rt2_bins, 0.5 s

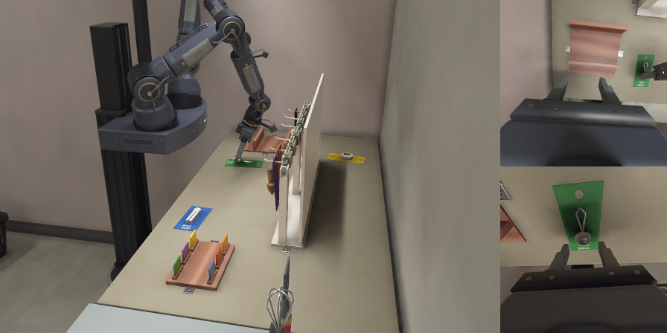R 336 5 48, -34 -3 -94, 9 -100 0, 56. L 336 281 221, 26 0 -97, 0 -100 0, 59. Base. Camera 732 -1627 717, -19 90 -40, 98 21 0

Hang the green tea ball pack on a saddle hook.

0 128 127 106 128 127 128 135 128 128 128 128 128 128 117 128 128 128
